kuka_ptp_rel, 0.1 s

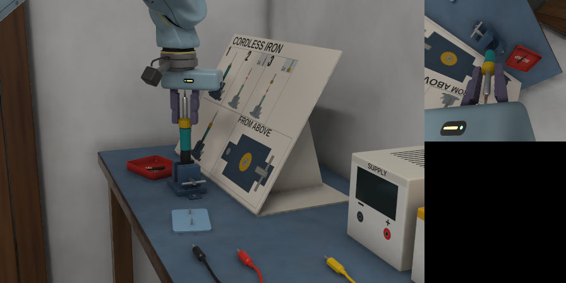R joints -42 53 9 66 -28 72 -28, 500 472 139, -1 -1 -100, -86 51 1, 23. Torso joints 513. Camera 258 -509 359, 29 92 -26, 95 -30 0

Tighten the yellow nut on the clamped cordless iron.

PTP_REL {A1 -1.36, A2 0.40, A3 -2.75, A4 -1.00, A5 2.35, A6 0.57, A7 10.52}
GRIP(0.0)
